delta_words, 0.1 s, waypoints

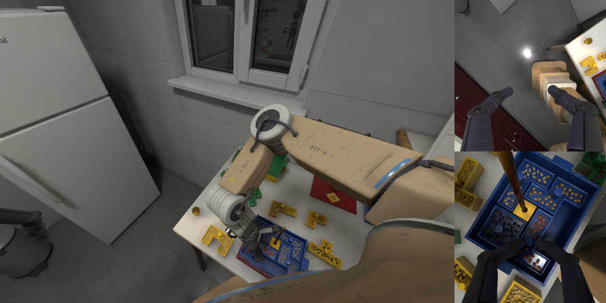R 112 618 184, 35 94 2, -3 3 -100, 16, tips 0 -17 146, 0 16 146. L -379 313 94, 0 100 0, 90 0 44, 59, tips 0 38 146, 0 -38 146. Base. Head -26 43. Camera 1478, 0 68 73, 100 0 0

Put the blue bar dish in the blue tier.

R right 0 tipaway 0 open 2t500499500i500502500 L right 0 tipaway 0 close 1t500500500i500500500 B500500501 E502502
